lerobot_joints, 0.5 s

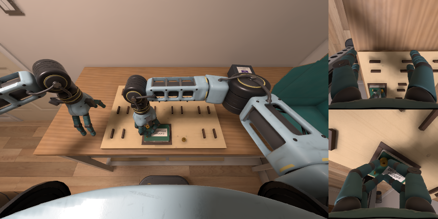R joints 80 2 -92 92 -92 93 -32, 342 69 59, -14 -8 -99, 53 -85 0, 12, tips 18 -13 131, 19 16 131, -19 7 128, -19 -6 128. L joints 91 80 -92 129 -91 89 48, 367 294 110, 0 0 -100, 100 -1 0, 112, tips 19 65 131, 19 -65 131, -19 -66 131, -19 65 131. Torso joints 691. Base. Head 0 56. Camera 124 3 539, 56 0 -83, 0 -100 0
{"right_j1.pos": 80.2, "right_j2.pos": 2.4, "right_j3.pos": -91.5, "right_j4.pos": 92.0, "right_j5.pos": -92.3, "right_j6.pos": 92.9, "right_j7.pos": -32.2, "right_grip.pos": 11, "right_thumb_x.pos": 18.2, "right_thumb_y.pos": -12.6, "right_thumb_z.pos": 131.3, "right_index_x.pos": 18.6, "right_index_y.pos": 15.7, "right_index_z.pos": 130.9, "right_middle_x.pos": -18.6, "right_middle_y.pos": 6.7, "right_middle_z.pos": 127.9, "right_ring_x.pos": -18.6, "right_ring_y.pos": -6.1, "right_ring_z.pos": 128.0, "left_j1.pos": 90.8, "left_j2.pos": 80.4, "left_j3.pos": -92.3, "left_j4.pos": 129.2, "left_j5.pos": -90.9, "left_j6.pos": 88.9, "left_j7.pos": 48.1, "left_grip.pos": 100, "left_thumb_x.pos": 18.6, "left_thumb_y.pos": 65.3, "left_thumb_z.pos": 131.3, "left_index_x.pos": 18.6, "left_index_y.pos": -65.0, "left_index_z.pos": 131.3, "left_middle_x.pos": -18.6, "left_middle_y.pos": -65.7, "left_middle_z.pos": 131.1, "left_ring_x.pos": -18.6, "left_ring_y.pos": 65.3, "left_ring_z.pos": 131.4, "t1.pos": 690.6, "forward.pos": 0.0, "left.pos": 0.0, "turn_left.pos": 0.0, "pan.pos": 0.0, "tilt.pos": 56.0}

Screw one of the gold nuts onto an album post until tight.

{"right_j1.pos": 75.6, "right_j2.pos": 6.3, "right_j3.pos": -87.7, "right_j4.pos": 96.7, "right_j5.pos": -97.9, "right_j6.pos": 86.3, "right_j7.pos": 42.9, "right_grip.pos": 0, "right_thumb_x.pos": 19.1, "right_thumb_y.pos": -8.0, "right_thumb_z.pos": 129.6, "right_index_x.pos": 18.6, "right_index_y.pos": 10.1, "right_index_z.pos": 129.1, "right_middle_x.pos": -18.6, "right_middle_y.pos": 9.3, "right_middle_z.pos": 129.3, "right_ring_x.pos": -18.6, "right_ring_y.pos": -8.7, "right_ring_z.pos": 129.4, "left_j1.pos": 90.7, "left_j2.pos": 80.4, "left_j3.pos": -92.4, "left_j4.pos": 129.2, "left_j5.pos": -91.0, "left_j6.pos": 88.7, "left_j7.pos": 48.1, "left_grip.pos": 100, "left_thumb_x.pos": 18.6, "left_thumb_y.pos": 65.2, "left_thumb_z.pos": 131.3, "left_index_x.pos": 18.6, "left_index_y.pos": -64.9, "left_index_z.pos": 131.4, "left_middle_x.pos": -18.6, "left_middle_y.pos": -66.5, "left_middle_z.pos": 131.1, "left_ring_x.pos": -18.6, "left_ring_y.pos": 65.6, "left_ring_z.pos": 131.4, "t1.pos": 691.5, "forward.pos": -0.1, "left.pos": 0.0, "turn_left.pos": 0.0, "pan.pos": 0.0, "tilt.pos": 56.0}
